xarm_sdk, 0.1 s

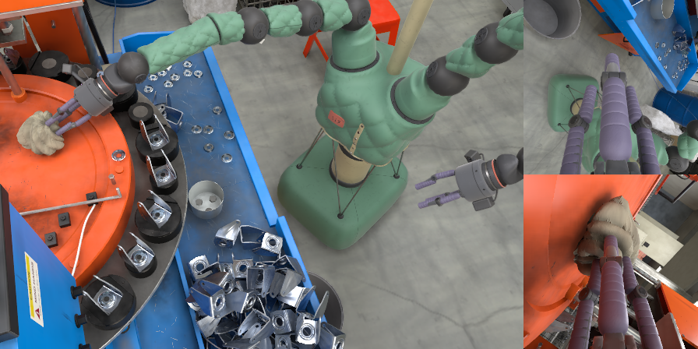R 948 -401 979, 90 -22 -39, 39 80 46, 26. L 443 370 1012, 43 -50 -75, 56 -50 66, 42. Camera 1125 430 1940, -40 -33 -85, -71 70 6
right.set_servo_cartesian([947.6, -401.4, 979.0, 130.1, 53.0, 110.3])
right.set_gripper_position(213)
left.set_servo_cartesian([443.4, 370.3, 1011.5, 139.0, 3.8, 44.9])
left.set_gripper_position(347)

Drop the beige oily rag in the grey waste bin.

right.set_servo_cartesian([946.1, -401.2, 983.4, 130.2, 53.0, 110.4])
right.set_gripper_position(135)
left.set_servo_cartesian([443.6, 370.3, 1011.5, 138.9, 3.8, 44.9])
